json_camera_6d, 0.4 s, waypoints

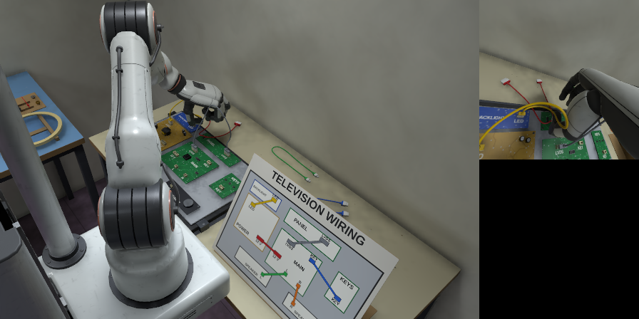R -103 -125 1440, 8 73 68, 96 -23 13, 19, tips 24 38 155, 24 95 157, 9 61 105, -14 57 94, -30 56 84. Base. Camera 967, 0 -74 -67
{"arm": {"position": [-0.103, -0.125, 1.440], "rotation": [-0.253, -0.647, 0.719, 0.964, -0.232, 0.131], "gripper": 0.019, "thumb": [0.024, 0.038, 0.155], "index": [0.024, 0.095, 0.157], "middle": [0.009, 0.061, 0.105], "ring": [-0.014, 0.057, 0.094], "little": [-0.030, 0.056, 0.084]}, "base": [0.000, 0.000, 0.000]}

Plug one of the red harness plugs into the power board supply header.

{"arm": {"position": [-0.050, -0.156, 1.477], "rotation": [0.026, -0.854, 0.520, 0.980, -0.082, -0.183], "gripper": 0.018, "thumb": [0.024, 0.039, 0.155], "index": [0.024, 0.095, 0.157], "middle": [0.009, 0.062, 0.105], "ring": [-0.014, 0.057, 0.093], "little": [-0.030, 0.055, 0.084]}, "base": [0.000, 0.000, 0.000]}
